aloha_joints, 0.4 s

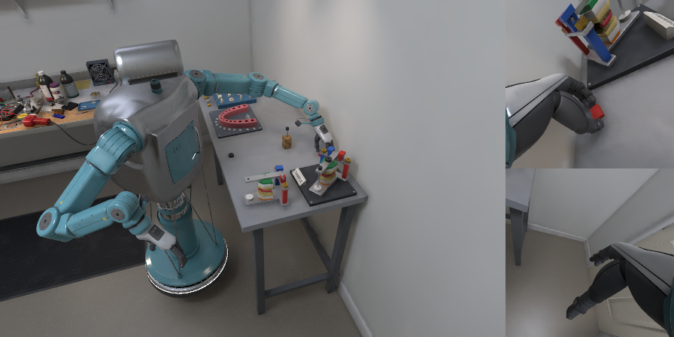R joints -26 47 44 144 58 -86 18, 318 -395 111, -9 0 -100, 100 0 -9, 96, tips 15 -12 123, 21 106 124, 4 106 125. L joints 76 52 -81 56 104 -42 -35, 626 411 22, 0 0 -100, -89 46 0, 38, tips 15 -20 124, 24 -73 125, 7 -73 125. Torso joints 269. Base. Camera 828 -822 963, -32 69 -65, 92 39 -4
[1.335, 0.909, -1.409, 0.981, 1.818, -0.737, -0.609, 0.39, 0.015, -0.020, 0.124, 0.024, -0.073, 0.125, 0.007, -0.073, 0.125, -0.456, 0.825, 0.762, 2.510, 1.008, -1.506, 0.322, 1.00, 0.015, -0.012, 0.123, 0.021, 0.106, 0.124, 0.004, 0.106, 0.125, 0.269, 0.000, 0.000, 0.000]

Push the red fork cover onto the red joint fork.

[1.340, 0.897, -1.451, 0.956, 1.862, -0.711, -0.639, 0.14, 0.015, -0.027, 0.125, 0.024, -0.065, 0.125, 0.007, -0.065, 0.125, -0.454, 0.828, 0.763, 2.511, 1.010, -1.508, 0.325, 1.00, 0.015, -0.012, 0.123, 0.021, 0.106, 0.124, 0.004, 0.106, 0.125, 0.269, 0.000, 0.000, 0.000]
